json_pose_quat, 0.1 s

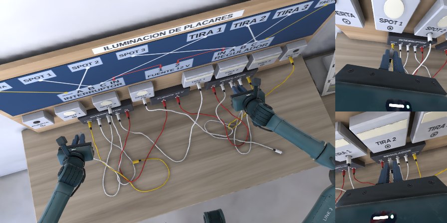R 643 -307 178, 71 -1 -70, -1 -100 0, 11. L 619 312 174, 70 -8 -71, -11 -99 0, 11. Base. Camera 334 63 1269, 26 -8 -96, -27 -96 0
{"right": {"position": [0.643, -0.307, 0.178], "rotation": [0.002, 0.922, -0.002, 0.387], "gripper": 0.011}, "left": {"position": [0.619, 0.312, 0.174], "rotation": [0.022, 0.923, -0.051, 0.380], "gripper": 0.011}, "base": [0.000, 0.000, 0.000]}

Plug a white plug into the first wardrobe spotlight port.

{"right": {"position": [0.657, -0.306, 0.179], "rotation": [0.002, 0.922, 0.000, 0.388], "gripper": 0.006}, "left": {"position": [0.645, 0.319, 0.175], "rotation": [0.006, 0.923, -0.010, 0.385], "gripper": 0.000}}
